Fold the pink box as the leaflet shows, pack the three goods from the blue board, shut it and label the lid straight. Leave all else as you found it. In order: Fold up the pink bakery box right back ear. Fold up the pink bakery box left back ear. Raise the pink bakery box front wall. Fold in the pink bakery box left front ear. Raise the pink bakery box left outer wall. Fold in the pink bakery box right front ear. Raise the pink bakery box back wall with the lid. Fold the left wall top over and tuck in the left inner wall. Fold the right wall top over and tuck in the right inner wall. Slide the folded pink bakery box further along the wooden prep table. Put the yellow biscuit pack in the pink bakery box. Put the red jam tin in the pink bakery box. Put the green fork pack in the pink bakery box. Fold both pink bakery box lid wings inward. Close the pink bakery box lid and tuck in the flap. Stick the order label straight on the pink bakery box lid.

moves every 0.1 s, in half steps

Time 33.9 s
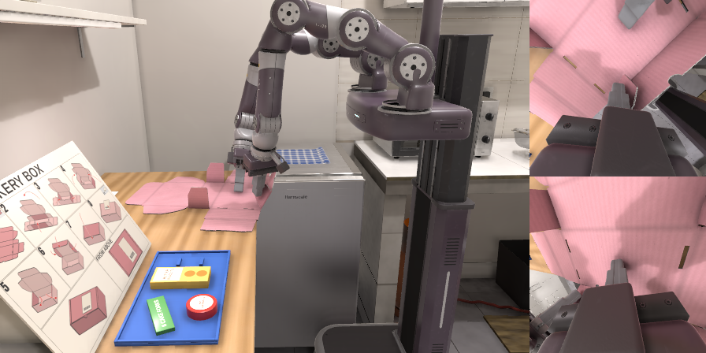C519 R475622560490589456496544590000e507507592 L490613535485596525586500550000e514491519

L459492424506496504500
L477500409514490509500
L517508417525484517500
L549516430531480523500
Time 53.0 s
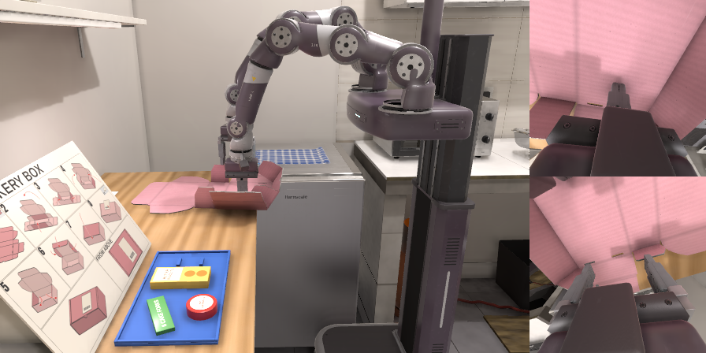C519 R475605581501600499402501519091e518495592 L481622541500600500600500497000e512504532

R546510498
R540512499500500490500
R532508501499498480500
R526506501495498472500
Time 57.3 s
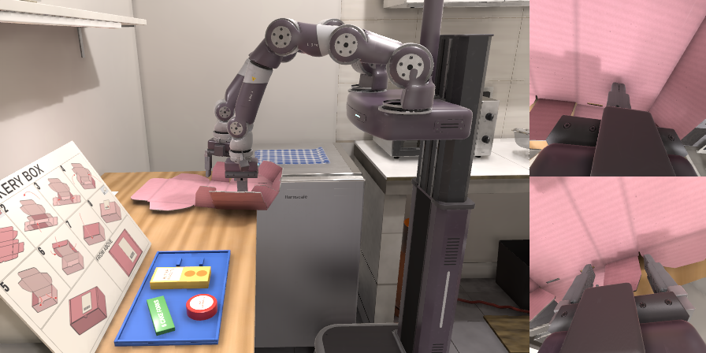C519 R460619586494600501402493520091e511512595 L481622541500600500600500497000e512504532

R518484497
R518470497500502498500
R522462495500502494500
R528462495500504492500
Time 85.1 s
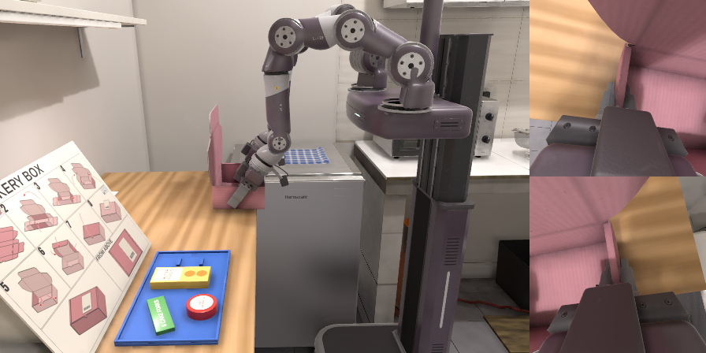C519 R472619584440580499498500600013e521505589 L473619529440580499499500600013e514503528

R486490501 L492490498500498502500
R482494501500496502500 L490492498500498502500
R482496501 L490494498500498500500
R488498502502498500500 L494498498
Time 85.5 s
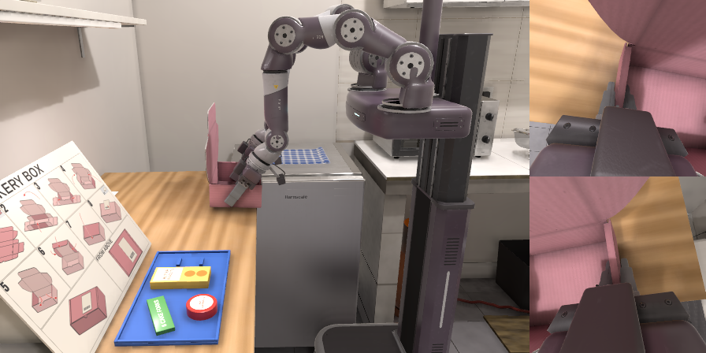C519 R468618584440580497496501600013e520505590 L470617529440580498497500600013e514503528

L498498498500500500500
hold
hold
B501501500
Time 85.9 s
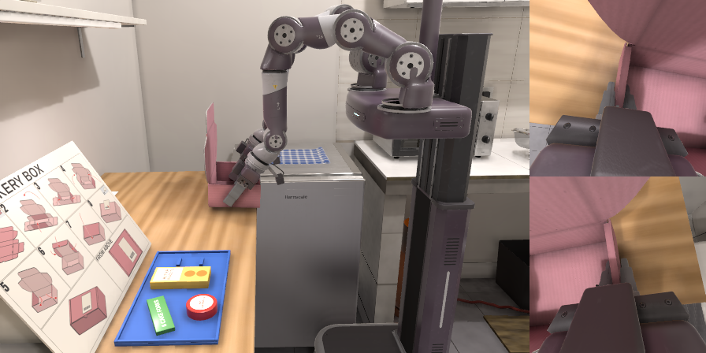C519 R468618583440580497495500600013e520505590 L470617529440580498496500600013e514503528

B507506500
R500500502 B519514500
B531524500
B540530501
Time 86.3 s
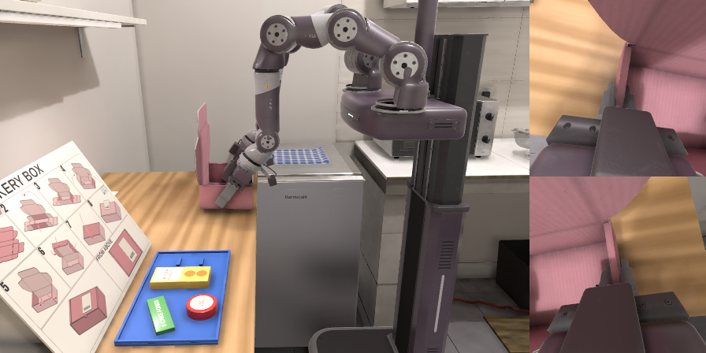C519 R460618577440580497495500600013e513505585 L462617522440580497496501600013e507503522

B544534501
B542532501
B534527500
B523518500
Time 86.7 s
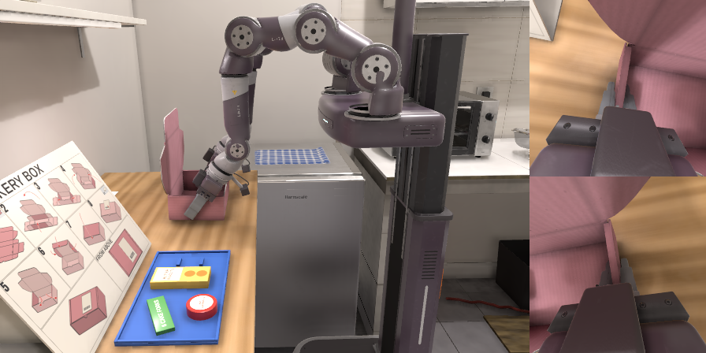C519 R442618562440580497495500600013e497505571 L445618507440580498496500600013e491503509

B509507500
hold
hold
L502498502
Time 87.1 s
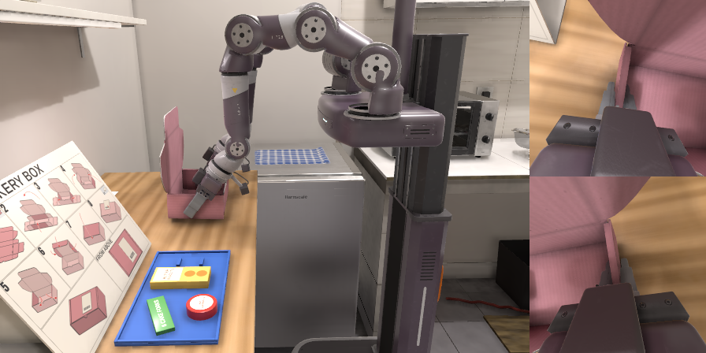C519 R443617563440580497495500600013e495504569 L446617508440580497496501600013e489502507

hold
hold
hold
hold
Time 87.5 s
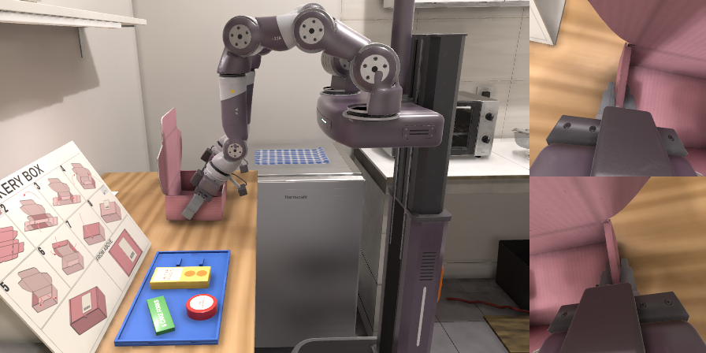C519 R442618562440580497495500600013e494505569 L444618507440580497496500600013e489503507

hold
hold
R502500500500500500500 L502500500500500500500
R502504500 L502504498
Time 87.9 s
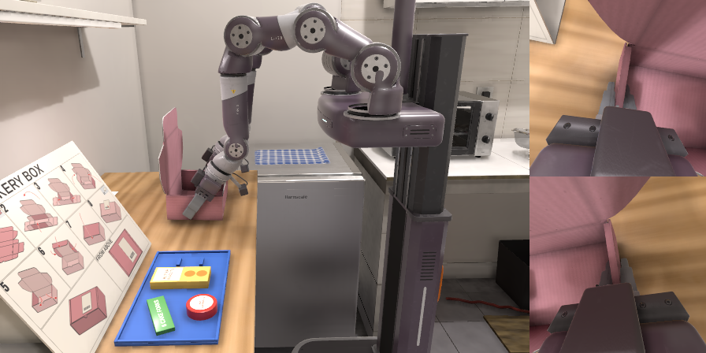C519 R442618562440580497495500600013e494505569 L445618508440580497496500600013e489503507

R504508502 L504508496
R504506504
R504506504502502502513 L504502498498502502513
R502504506510502502500 L502502496490502502500
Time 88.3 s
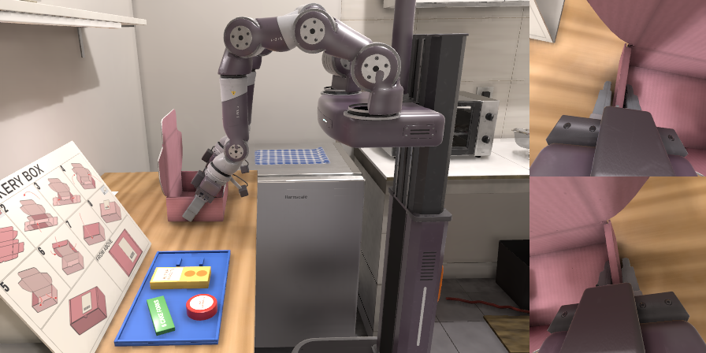C519 R443619562441580498495499600026e494505569 L445619507440580497496501600026e488504507

R500502508520500503500 L500500494482502499500
R498500508524500503500 L498500494476500499500
R498502508524500503500 L496500492476500501500
R496508506516500503500 L498508494484500501500
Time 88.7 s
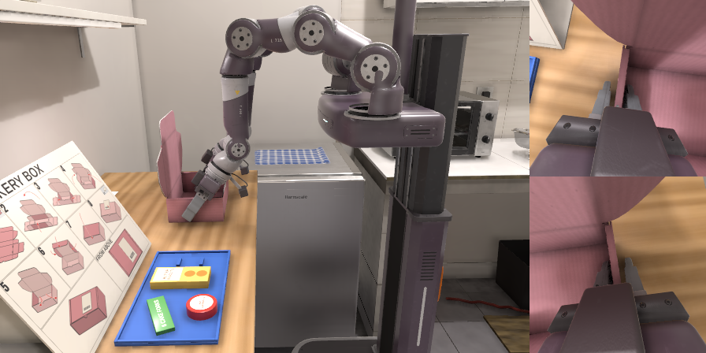C519 R442619564440579510495484599027e494506565 L445619506441579485497516599027e489504511

R498516504 L498514498
R498520504 L500518498
R498522504 L500520498
L500520498
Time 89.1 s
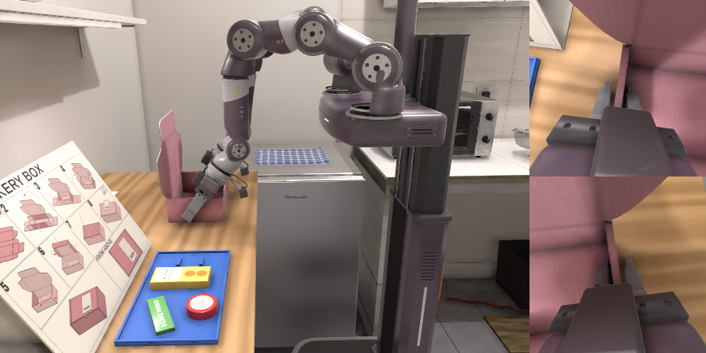C519 R442619564440580510494484598027e493507564 L445619506441579485497517599026e489505512

R498520504
hold
hold
R500502500492502506503 L502500500508500504504
R504482496484502505500 L506484504516500505500
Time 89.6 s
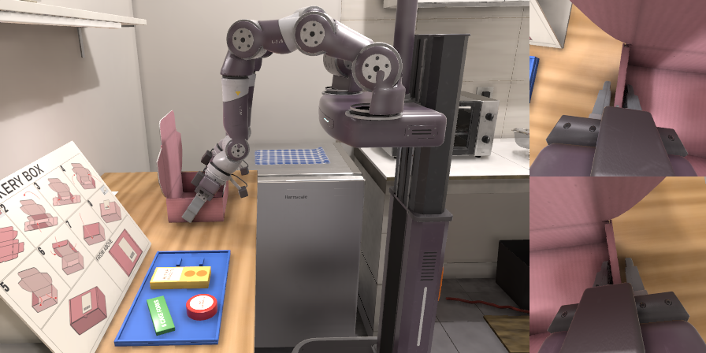C519 R443619564441581508495486599030e493506565 L445619506442581487497514599030e489505511

R520448497486500505500 L514460505518498507500
R536414497490500504500 L526438505516500507500
R538406505478498497500 L536430503512500504500
R524422513464496491500 L534434501512500498507
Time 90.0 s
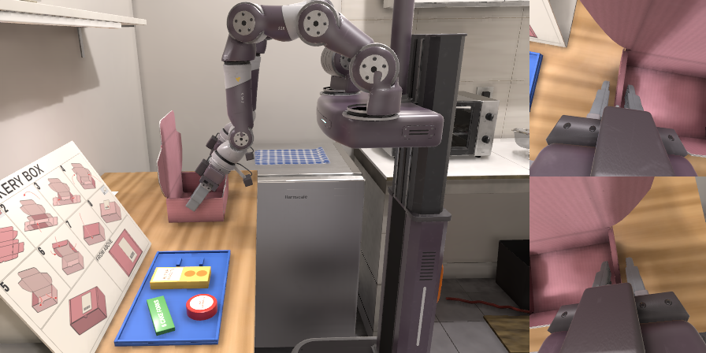C519 R448606563441581499495498600030e499492570 L449609507440580495496503600030e492494508

R507438522455496486500 L525436483513502480500
R499450526453496482500 L515440463513506462503
R497454526451496482500 L510454446506504454500
R501454522451494484500 L510468440498498452500
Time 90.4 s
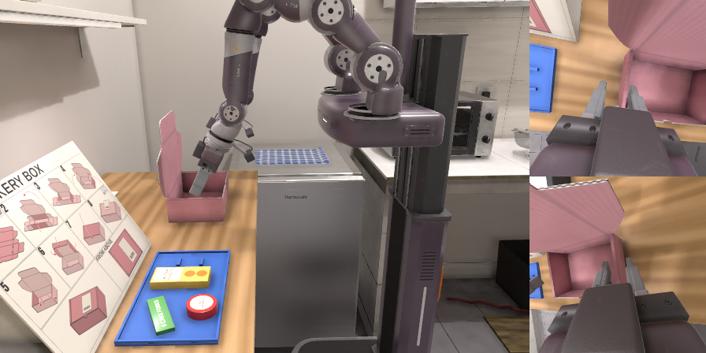C519 R448594568450582471494531595030e500482586 L453598501458591503498496600040e497479497

R503452522452490488500 L510480444494498450500
R499450520454486494500 L510486444496498452505
R493456514464478509500 L511496422499498470500
R488464506475470525503 L514506400498500488508
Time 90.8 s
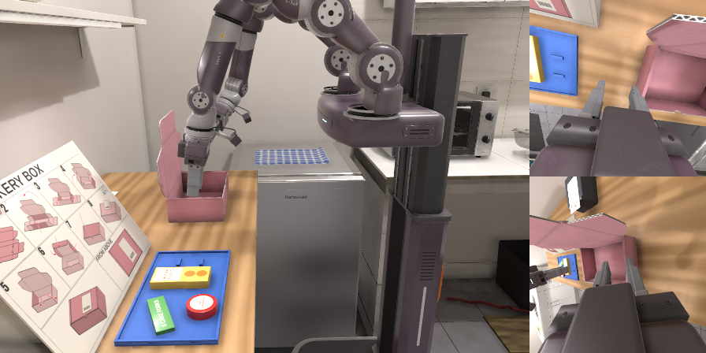C519 R447585572457570443487557581030e497480601 L455595488486599500496499600045e497477489

R486468497483466537500 L514512386
R486468495484468539500 L513512382500500500509
R486468497484468539500 L513512384
R486470499486468539500 L512512386498500500508
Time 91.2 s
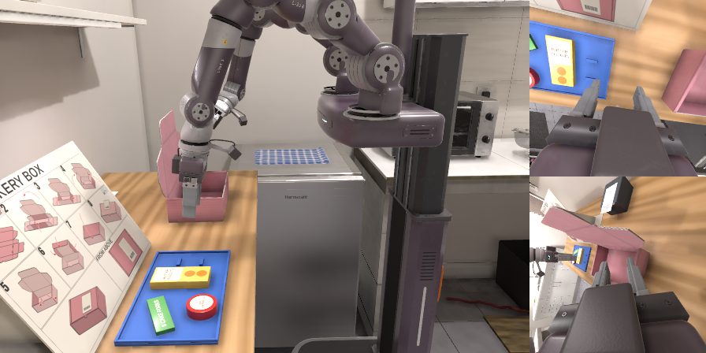C519 R443578572457551426454558567033e495486608 L457598465488599501496499600062e498480473

R486470499486468540500 L510516388
R486470499484468539503 L510522390
R488470500484468539500 L510528400
R490470500484468539500 L509534414
